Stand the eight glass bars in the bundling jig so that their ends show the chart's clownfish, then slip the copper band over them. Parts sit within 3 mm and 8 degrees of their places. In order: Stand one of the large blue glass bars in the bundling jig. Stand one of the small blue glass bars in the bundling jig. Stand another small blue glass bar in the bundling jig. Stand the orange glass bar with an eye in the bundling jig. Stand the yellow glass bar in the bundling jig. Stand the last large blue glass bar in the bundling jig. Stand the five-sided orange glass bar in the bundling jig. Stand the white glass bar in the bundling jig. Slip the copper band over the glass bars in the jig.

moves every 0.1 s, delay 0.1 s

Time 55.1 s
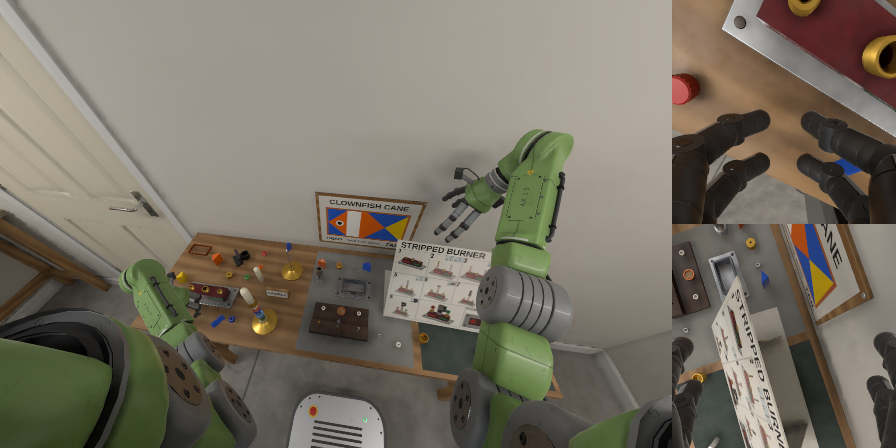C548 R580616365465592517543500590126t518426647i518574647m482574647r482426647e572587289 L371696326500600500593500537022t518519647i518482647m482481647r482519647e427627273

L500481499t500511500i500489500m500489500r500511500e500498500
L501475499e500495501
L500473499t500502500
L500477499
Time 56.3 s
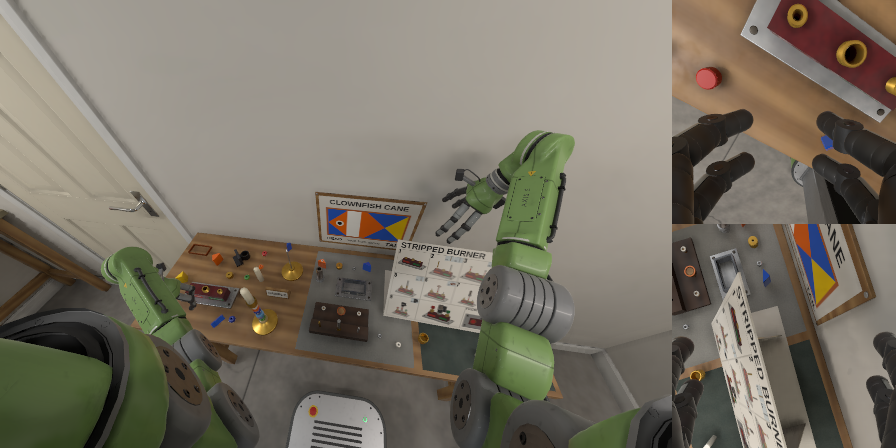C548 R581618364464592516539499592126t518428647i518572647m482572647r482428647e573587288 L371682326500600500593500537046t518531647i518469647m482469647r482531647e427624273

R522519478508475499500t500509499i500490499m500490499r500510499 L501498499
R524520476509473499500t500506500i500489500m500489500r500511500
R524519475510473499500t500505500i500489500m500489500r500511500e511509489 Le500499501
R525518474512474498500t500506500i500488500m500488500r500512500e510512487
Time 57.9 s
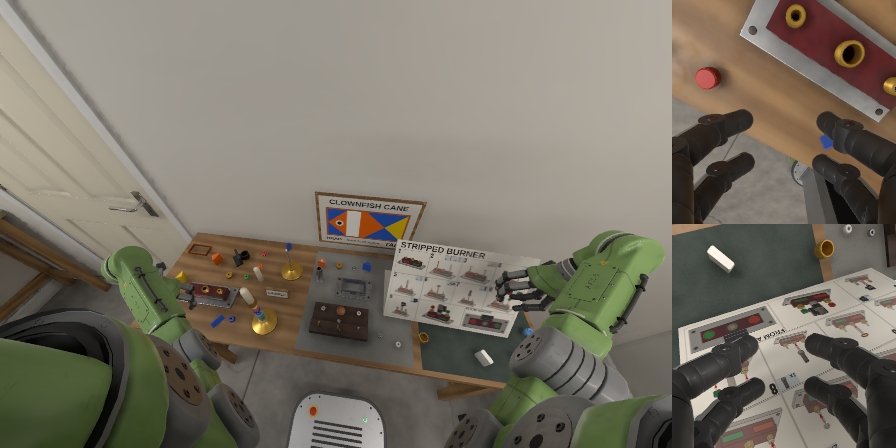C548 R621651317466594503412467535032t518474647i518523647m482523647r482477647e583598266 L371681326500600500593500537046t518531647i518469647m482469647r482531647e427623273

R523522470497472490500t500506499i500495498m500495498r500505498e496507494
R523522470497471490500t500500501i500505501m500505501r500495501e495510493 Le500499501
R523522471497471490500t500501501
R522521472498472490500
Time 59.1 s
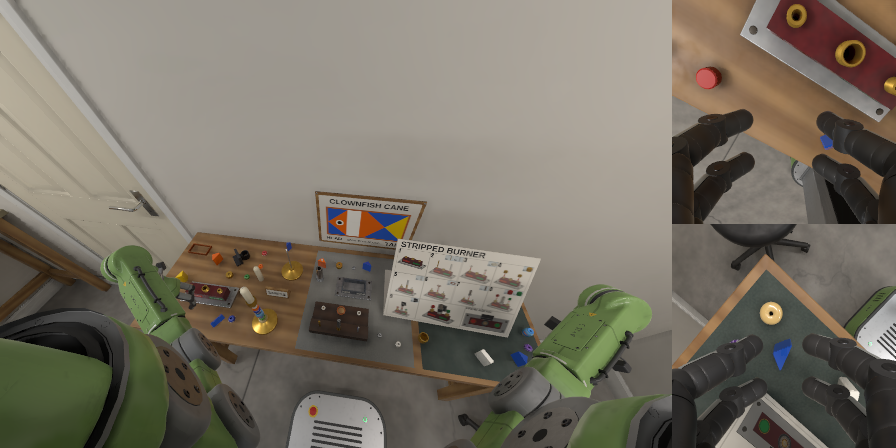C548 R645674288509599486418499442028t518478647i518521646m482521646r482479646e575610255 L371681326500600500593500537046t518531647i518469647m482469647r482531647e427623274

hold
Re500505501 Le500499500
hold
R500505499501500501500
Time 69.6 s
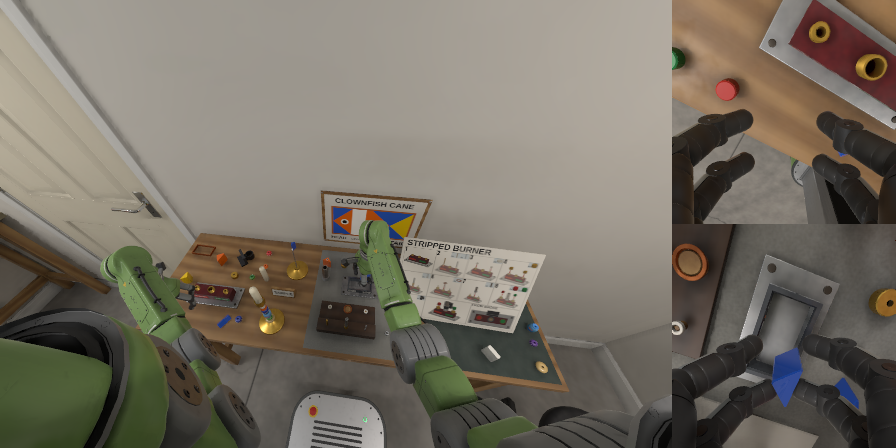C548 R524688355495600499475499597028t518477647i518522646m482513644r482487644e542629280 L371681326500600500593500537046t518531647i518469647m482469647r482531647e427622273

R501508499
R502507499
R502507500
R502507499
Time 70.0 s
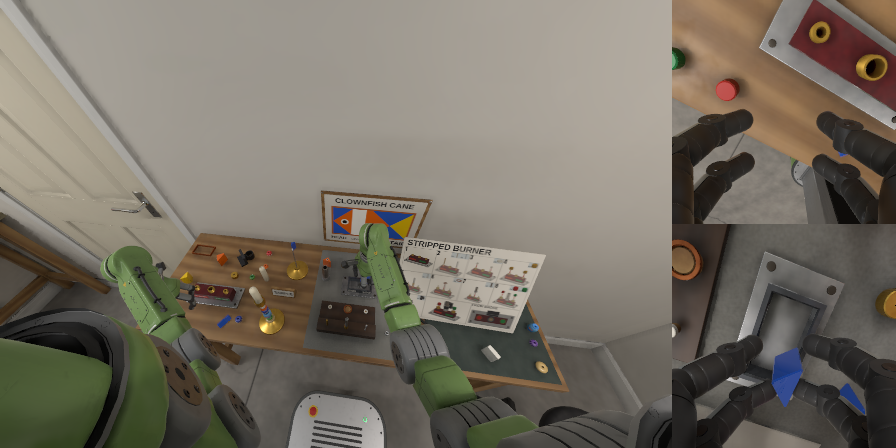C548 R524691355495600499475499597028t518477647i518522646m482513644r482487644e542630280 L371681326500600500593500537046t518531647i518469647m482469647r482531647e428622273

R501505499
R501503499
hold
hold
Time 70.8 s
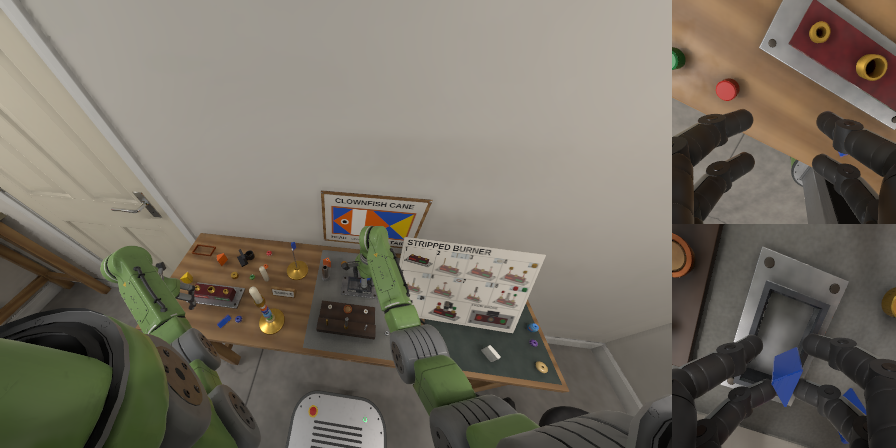C548 R525694356495600499475499597028t518477647i518522646m482514644r482486644e542630280 L371681326500600500593500537046t518531647i518469647m482469647r482531647e427622273

Rm500504500r500495500
Rm500507502r500492502
Rr500495502
Rm500503502
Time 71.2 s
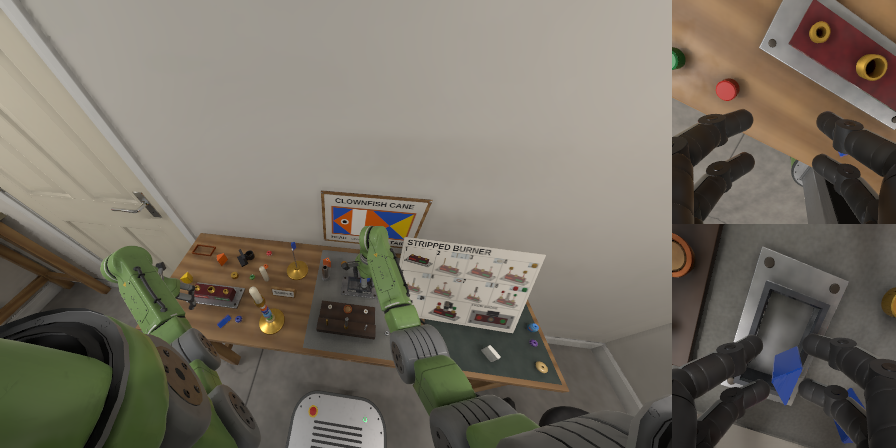C548 R525694356495600500475499597028t518477647i518522646m482520644r482479644e542630280 L371681326500600500593500537046t518531647i518469647m482469647r482531647e427622273

Rm500502501r500499501
Rm500501501r500499501
Rm500501501r500499501
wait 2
R501487498
R501474498500498500500
R501470498500492500500
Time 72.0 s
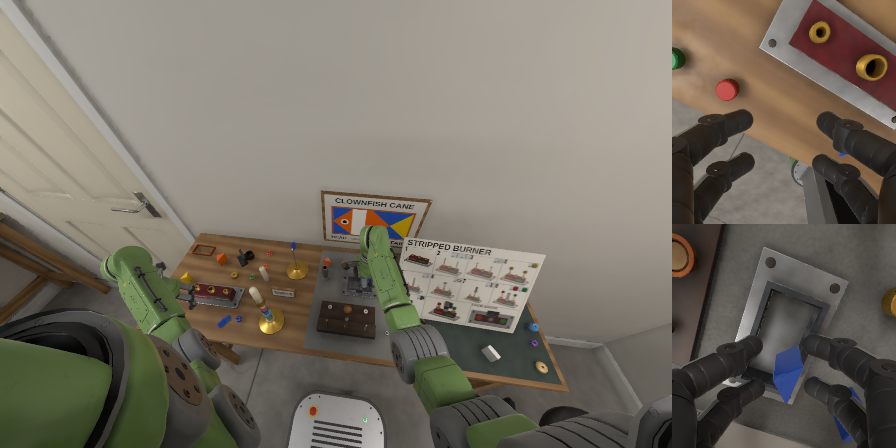C548 R525692355495600500475499597028t518477647i518522646m482523646r482477646e542630279 L371681326500600500593500537046t518531647i518469647m482469647r482531647e427622273

R501470497499485500500
R502467496499478500500
R502462496499473500500
R503459496499471500500
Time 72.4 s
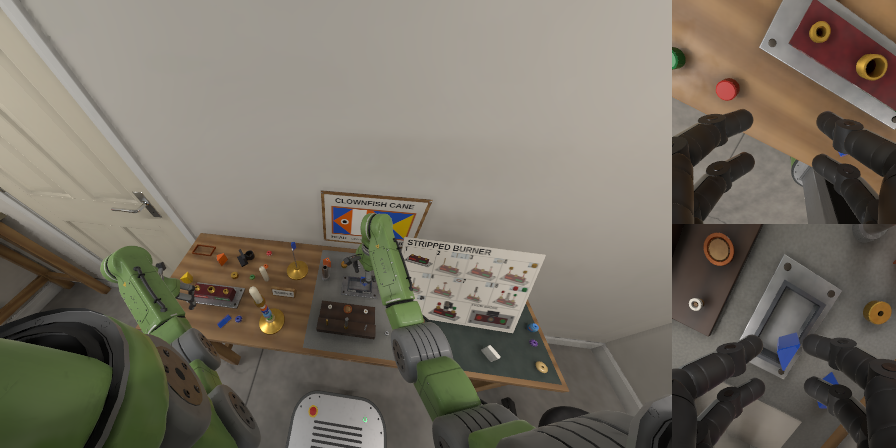C548 R525678355495600499455499589028t518477647i518522646m482523646r482477646e542626280 L371681326500600500593500537046t518531647i518469647m482469647r482531647e428622273

R505458496499470500500
R507458495499470499500
R509457496499469499500
R513458496499469500500
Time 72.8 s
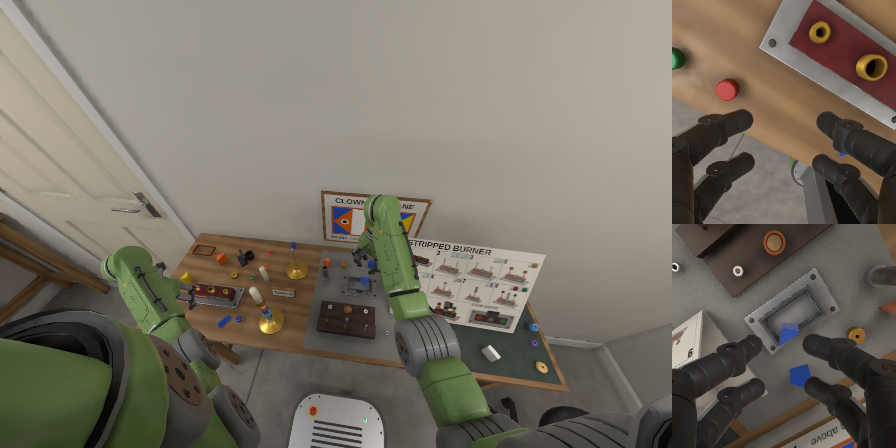C548 R527660353496600497421499561028t518477647i518522646m482523646r482477646e542616281 L371681326500600500593500537046t518531647i518469647m482469647r482531647e427622273

R517459496499469500500
R523462496499469499500
R528465496498470499500
R535471496495470500500
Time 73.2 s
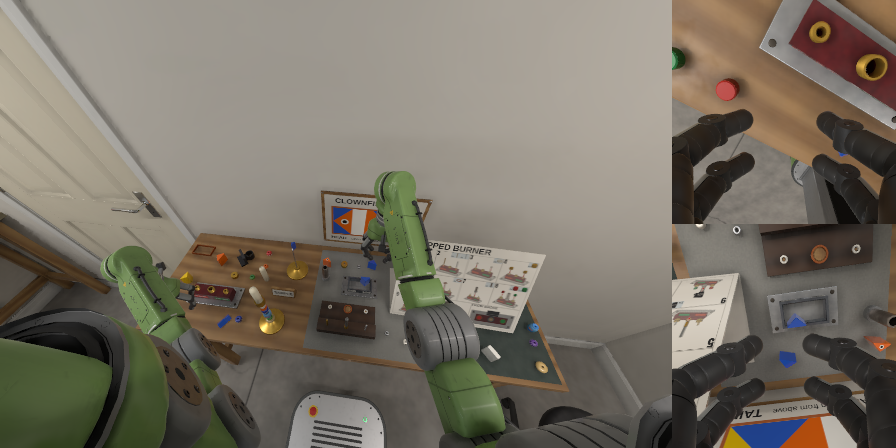C548 R534643352499600496402499518028t518477647i518522646m482523646r482477646e544602281 L371681326500600500593500537046t518531647i518469647m482469647r482531647e428622273

R540478497493469499500
R544487497492470498500e512477509
R545494496492470497500e511488509 Le500500501
R545497494493469497500e510492505 Le500501501
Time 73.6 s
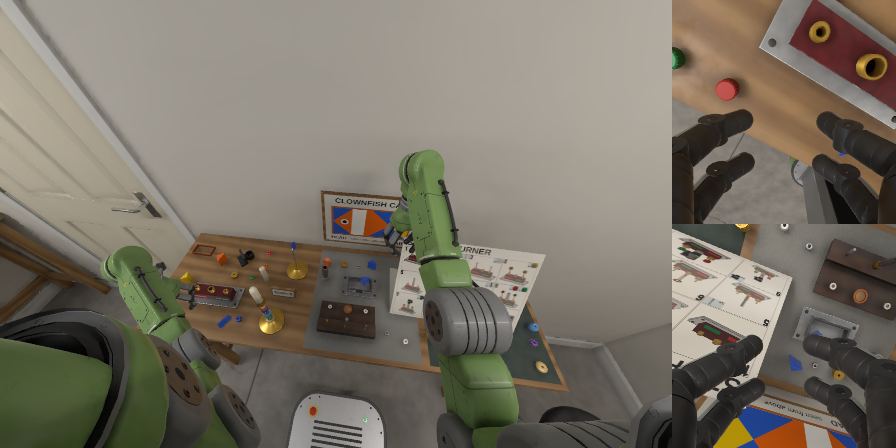C548 R550634351503599487404500473028t518477647i518522646m482523646r482477646e549588283 L371681326500600500593500537046t518531647i518469647m482469647r482531647e427622273

R544498491493469496500e509498500
R542499488494470495500e507504496
R541499486495470494500e506509492
R540498484495470493500e503508495 Le500498501
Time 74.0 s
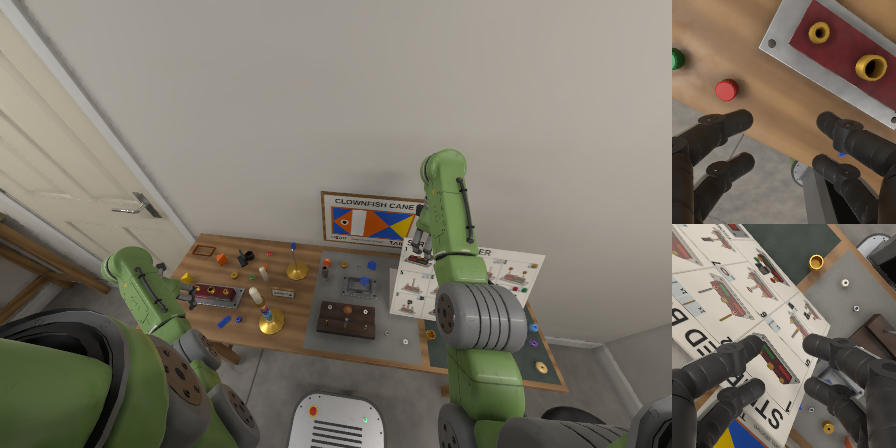C548 R570633347516597482426499432028t518477647i518522646m482523646r482477646e553587283 L371681326500600500593500537046t518531647i518469647m482469647r482531647e427623273

R538498483495469492500e503524484
R537499481497469492500
R535501479497470492500
R534498479498470492500
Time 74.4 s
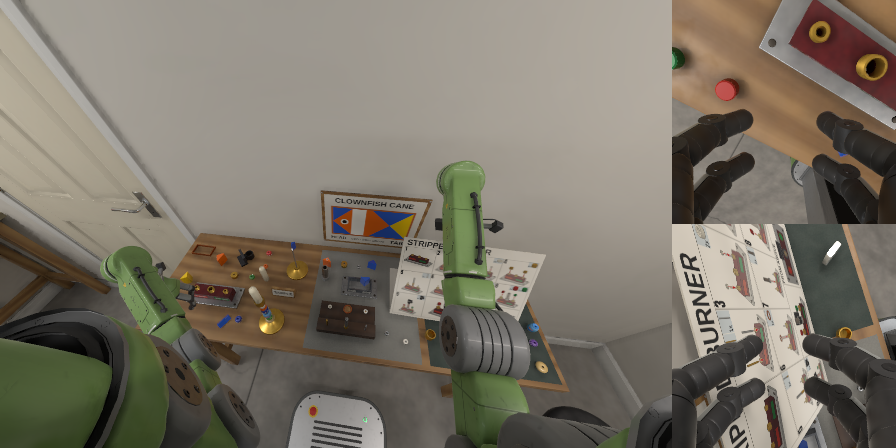C548 R587632340533594488465500406028t518477647i518522646m482523646r482477646e555596275 L371681326500600500593500537046t518531647i518469647m482469647r482531647e427623273

R532500478499471493500
R529500479499474493500
R524499481500478493500
R519499485501483495500
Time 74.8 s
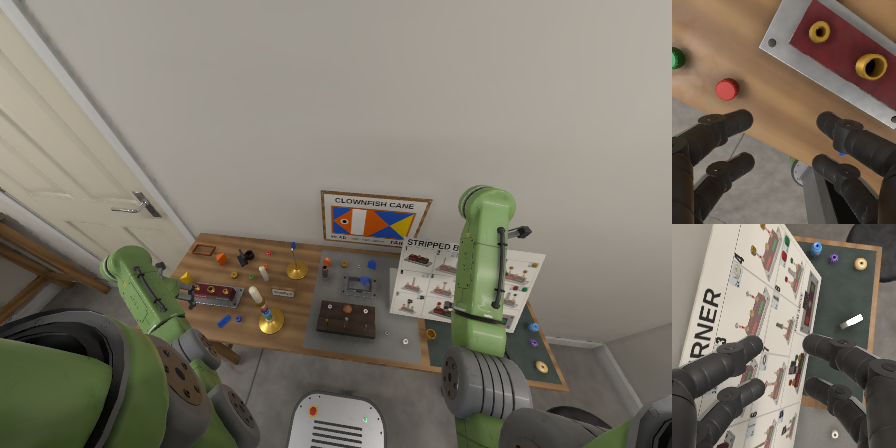C548 R601631332545589504508500400028t518477647i518522646m482523646r482477646e556607262 L371681326500600500593500537046t518531647i518469647m482469647r482531647e427623274

R514500489500487496500
R508500494500493498500
hold
R501500499500500500500
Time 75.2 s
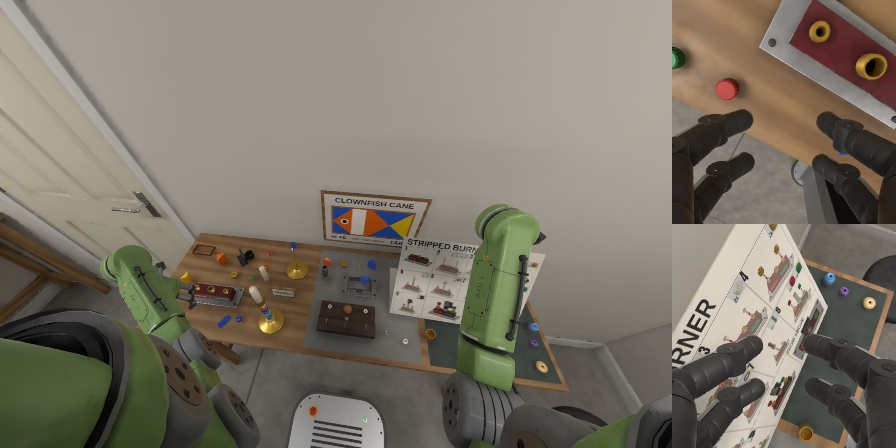C548 R607631328548587514528500404028t518477647i518522646m482523646r482477646e555611254 L371681326500600500593500537046t518531647i518469647m482469647r482531647e427623274

hold
B500500501
B496496510
B490490525
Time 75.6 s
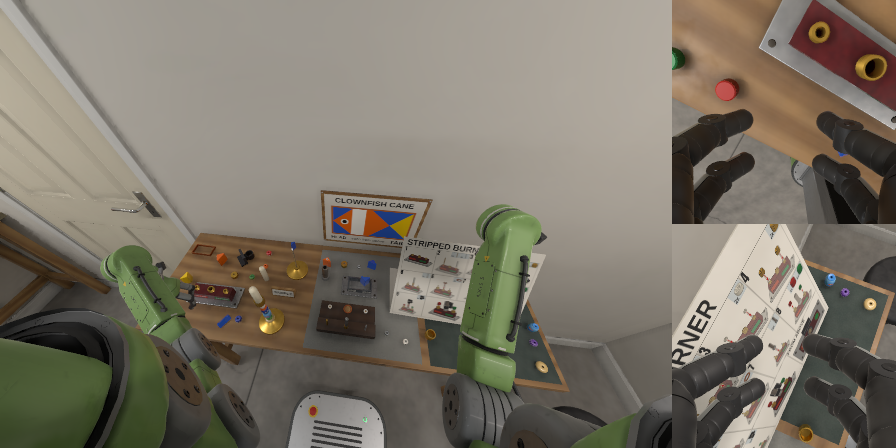C548 R608631328548586514528500404028t518477647i518522646m482523646r482477646e555611254 L371681326500600500593500537046t518531647i518469647m482469647r482531647e427623274

B484483541
B479477553
B476474561
B475473564
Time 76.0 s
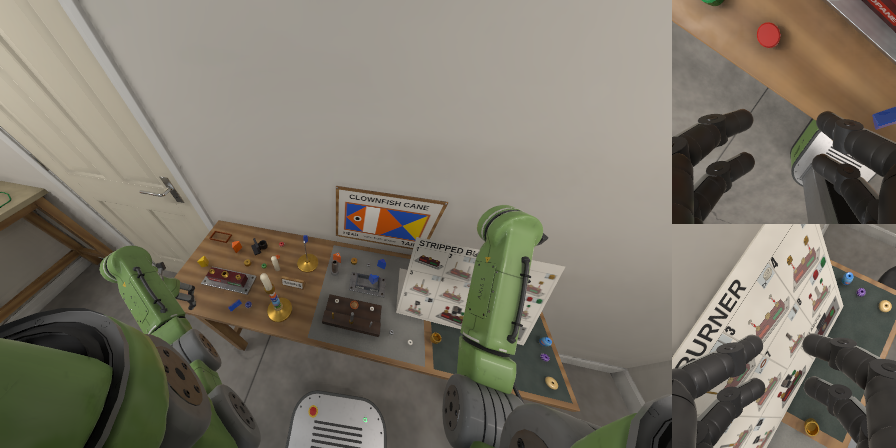C548 R608631327548586514528500404028t518477647i518522646m482523646r482477646e556611252 L372681325500600499593500537046t518531647i518469647m482469647r482531647e429623272

B477474560
B480478551
B486485538
B492492521
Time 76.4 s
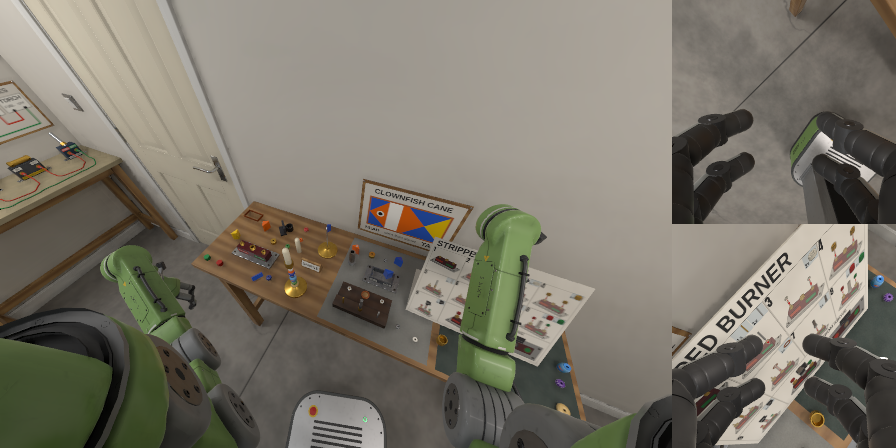C548 R607631329548587514528500404028t518477647i518522646m482523646r482477646e555611256 L371680327500600500593500537046t518531647i518469647m482469647r482531647e427623276

hold
hold
hold
hold
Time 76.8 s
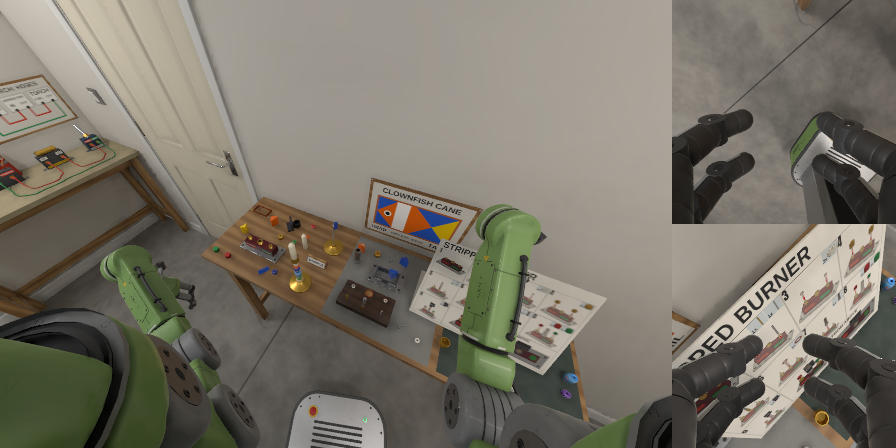C548 R607631328548587514528500404028t518477647i518522646m482523646r482477646e555611254 L371680326500600500593500537046t518531647i518469647m482469647r482531647e427623274

hold
hold
hold
hold
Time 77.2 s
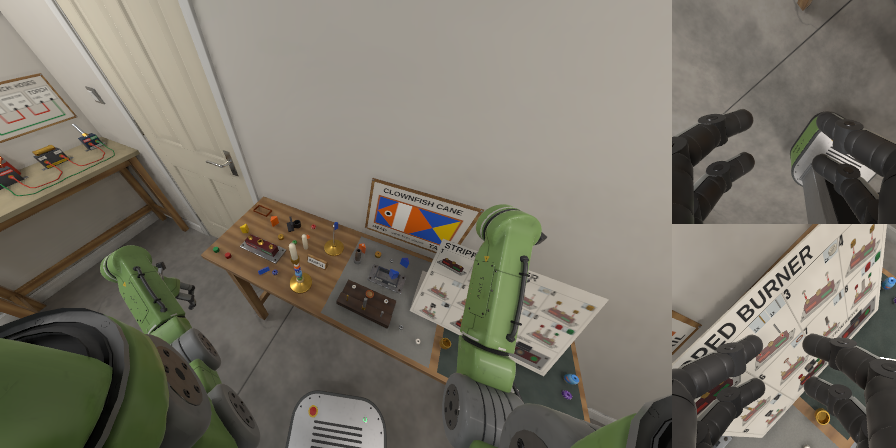C548 R608631328548586514528500404028t518477647i518522646m482523646r482477646e555611254 L371681326500600500593500537046t518531647i518469647m482469647r482531647e427623274

hold
hold
L508499506504499502500t500505500i500494500m500494500r500506500
L517499513508499503500t500506500
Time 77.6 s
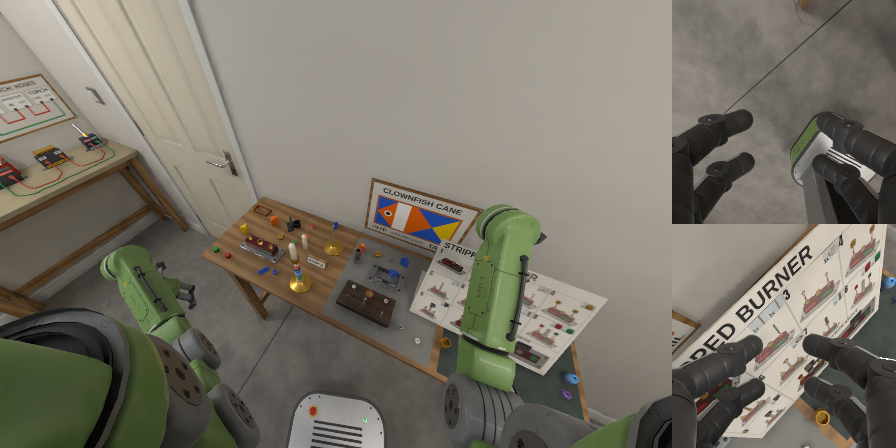C548 R608631328548587514528500404028t518477647i518522646m482523646r482477646e555611254 L371681326500600500593500537046t518531647i518469647m482469647r482531647e427623274

L525499518512498505500
L531499523514497506500
L534499526516497507500
L534500528517497507500i500499500
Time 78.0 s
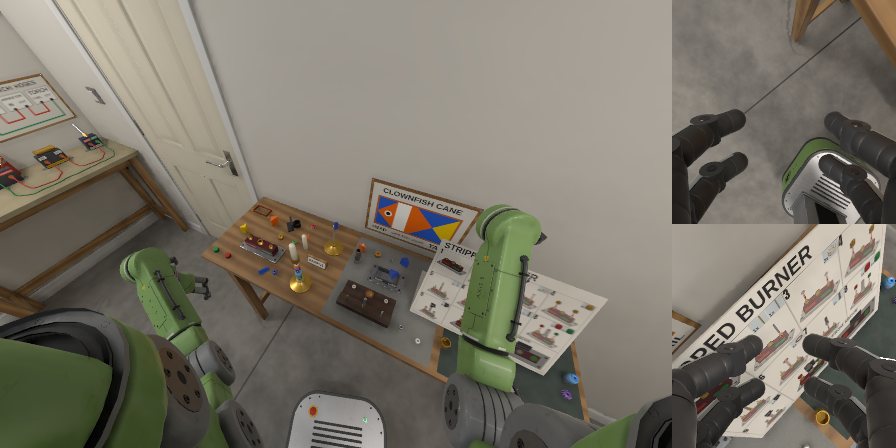C548 R607631328548586514528500404028t518477647i518522646m482523646r482477646e555611254 L381681335493599516592501540057t518536647i518464647m482464647r482536647e436627268

L535501528517497507500
L535501529517497507500
L535501528517497508500
L535501528517498508500
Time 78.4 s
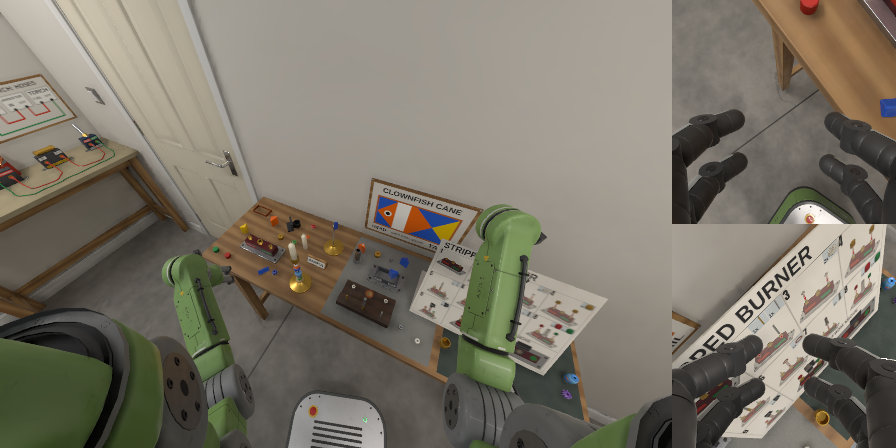C548 R607631328548587514528500404028t518477647i518522646m482523646r482477646e555611254 L395681349481590538590500544057t518537647i518463647m482464647r482536647e447632259

L535502528517498508500
L534503528516497509500
L533504526515497509500
L530505524515498507500
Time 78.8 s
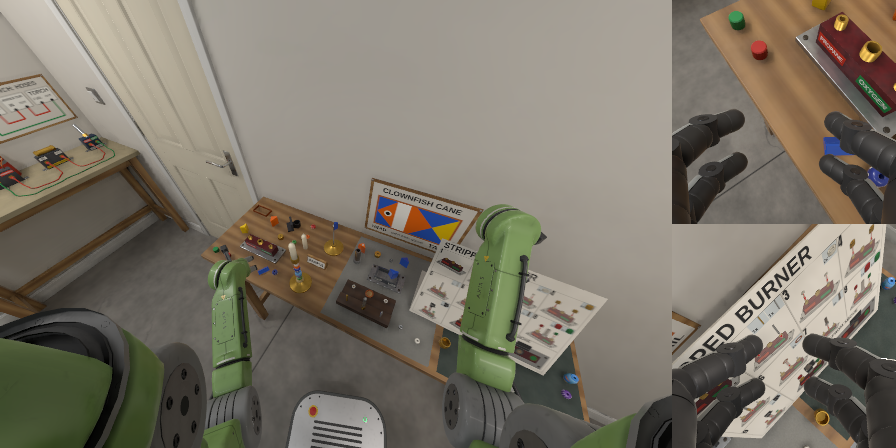C548 R607631328548587514528500404028t518477647i518522646m482523646r482477646e555611254 L410681362468575557588501548058t518537647i518463647m482464647r482536647e451635252

L526506521513498506500
L522508516511498506500
L515510510509499505500
L508511505506500503500
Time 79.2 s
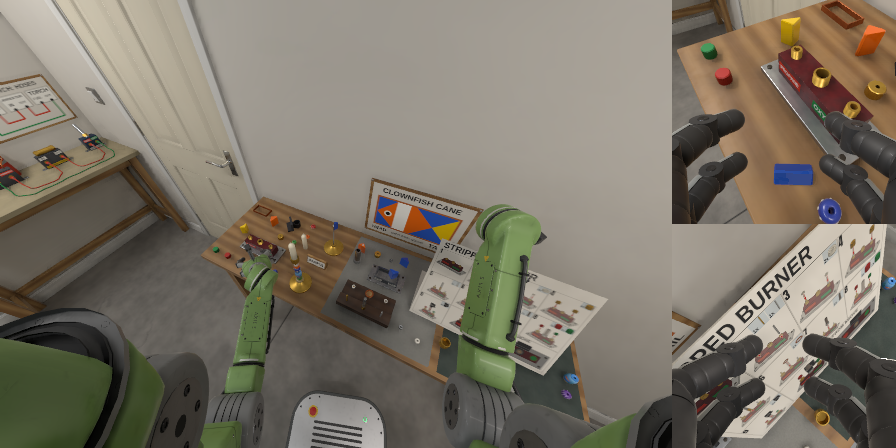C548 R607631328548587514528500404028t518477647i518522646m482523646r482477646e555611254 L422683372458560568586501552058t518537647i518463647m482464647r482536647e451639252

L503507501503500502500
hold
hold
L499500499
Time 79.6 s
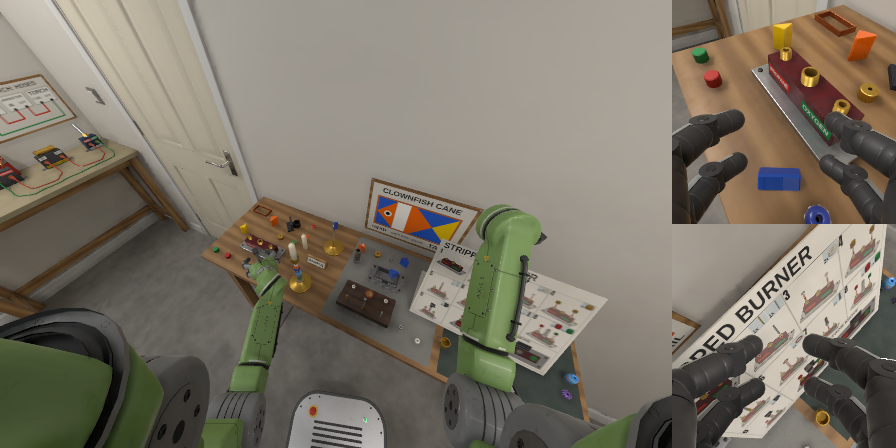C548 R607631328548587514528500404028t518477647i518522646m482523646r482477646e555611254 L424686373456554572585501552058t518537647i518463647m482464647r482536647e451640252

L499501499
L498509500
L497518501501501499500
L497523500
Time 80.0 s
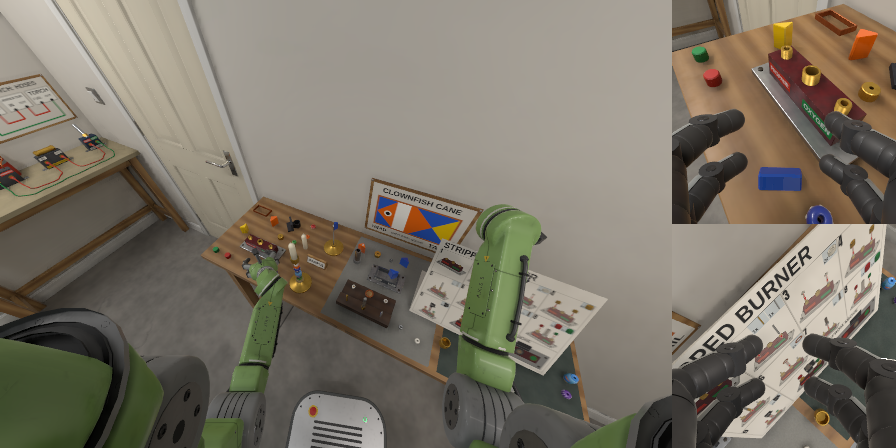C548 R607631328548587514528500404028t518477647i518522646m482523646r482477646e555611254 L423688374456554572585501552058t518537647i518463647m482464647r482536647e451641253

L498523499
L499519499
L499514499
L500507499500501500500
